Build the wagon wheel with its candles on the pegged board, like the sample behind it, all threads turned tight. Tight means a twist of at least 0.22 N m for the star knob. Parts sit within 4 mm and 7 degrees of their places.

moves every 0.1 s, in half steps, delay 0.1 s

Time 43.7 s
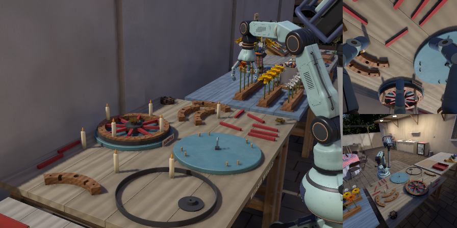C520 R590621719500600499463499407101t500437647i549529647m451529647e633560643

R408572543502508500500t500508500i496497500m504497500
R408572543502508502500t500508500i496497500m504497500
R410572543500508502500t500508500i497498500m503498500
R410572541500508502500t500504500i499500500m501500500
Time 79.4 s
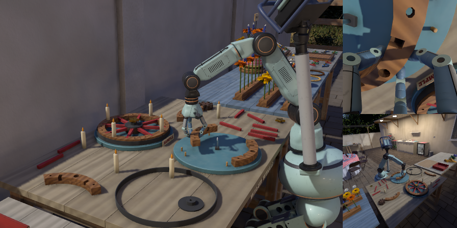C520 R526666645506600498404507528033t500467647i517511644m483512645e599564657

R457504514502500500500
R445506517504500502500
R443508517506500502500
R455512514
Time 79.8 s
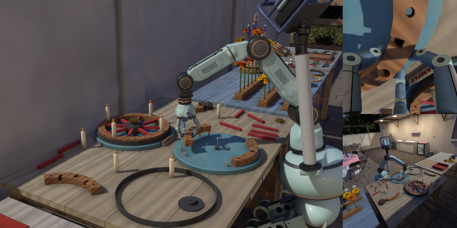C520 R517667648505600499404505528033t500467647i517511644m483511645e593568657

R471514511
R488508505t500522491i500488498
R496502502
hold
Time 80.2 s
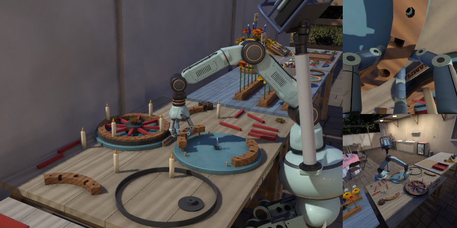C520 R511670650505600500404505529033t500467647i517511644m483511645e588573657

hold
R502500500502500502500
R504500498
R504502498
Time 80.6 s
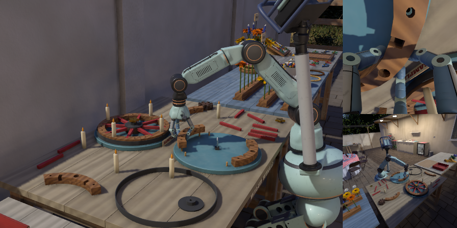C520 R511670650504600501404504529033t500467647i517511645m483511645e588572657

R504504498
R502506500
R500504500
R500504500
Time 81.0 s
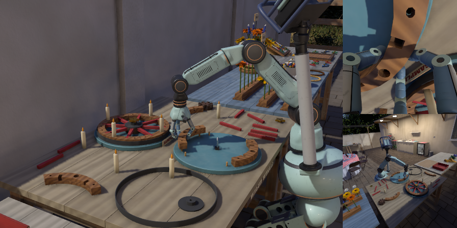C520 R512671649504600501404504529033t500467647i517511645m483511645e588572657

R500506500
R500506500
R500508500
R500510500
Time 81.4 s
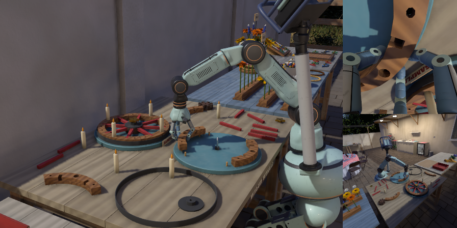C520 R512673649504600501404504529033t500467647i517511645m483511645e588573657

R500510500
R500510500
R500510500
R500510500
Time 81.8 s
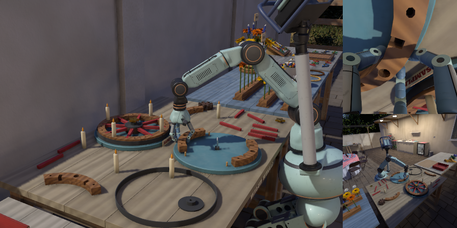C520 R512675649504600501404504529033t500467647i517511645m483511645e587573657

R500506500
hold
hold
R502500500500500502500t500515495i498495498m503494497
Rt500504499i500498500m500498500
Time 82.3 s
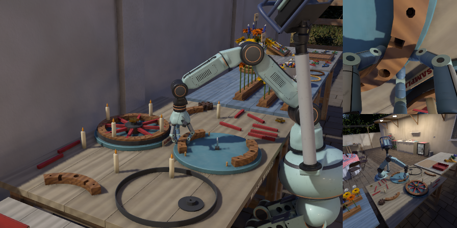C520 R512676649504600501404503529033t500467647i517511645m483511645e587573657

R502500500t500498500i501501500m498501500
R502500498t500496500i504501500m496501500
Rt500494500i509504501m491503501
Rt500485499i521510501m478510501
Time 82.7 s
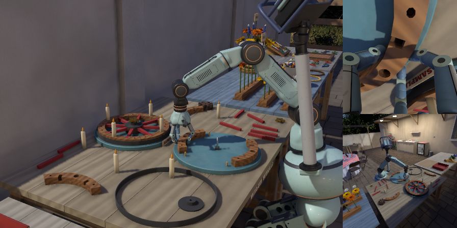C520 R512676649503600501404503529039t500464647i519514645m481514645e587573657

R502500500t500491499i522510501m476511500
R502498500t500497500i514506501m486507501
R502498500t500502500i505502500m496502500
R502496500t500502500
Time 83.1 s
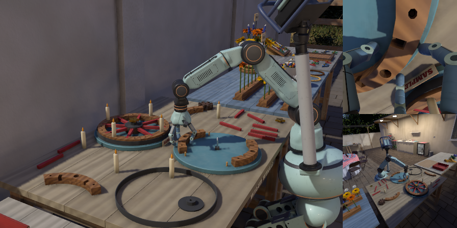C520 R512676649503600501404503529075t500455647i539523646m460523646e588573657

R502474504500502500500i499499500m502499500
R501452516
R503448552500504500500
R505458588500506500500
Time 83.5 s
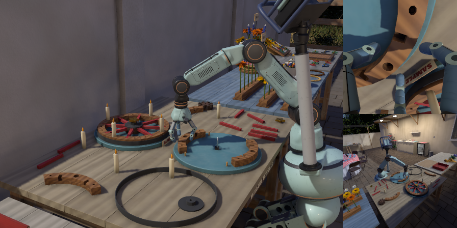C520 R513669652503600501405502530072t500456647i538522646m462522646e591570659

R506474608500508500500
R508488619500508500500
R506496620502510500500
R506498620502512502500
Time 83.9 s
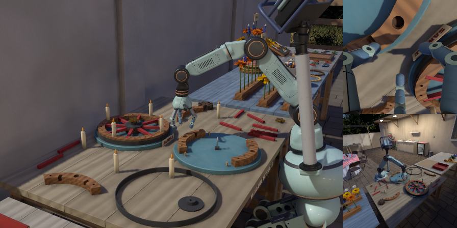C520 R514664676503600500407503535072t500456647i538522646m462522646e593569667

R506500622502512502500
R506500620500510502500
R508500621500512500500
R508498621502512500500
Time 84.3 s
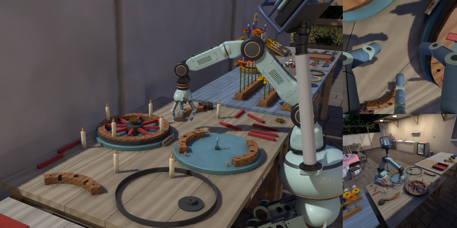C520 R515664699502600500409501542072t500456647i538522646m462522646e593572675

R506498618502512502500
R506498620502512502500
R506500620502512502500
R506500620500512502500
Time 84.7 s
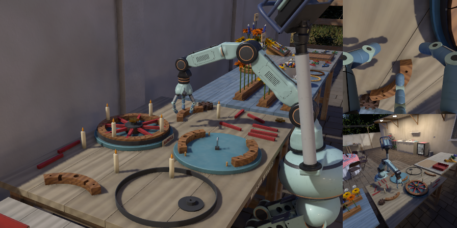C520 R517663729501600500414501552072t500456647i538522646m462522646e590581689

R506500620500510500500
R506500618502508500500
R504506612502508502500
R505514602502508502500
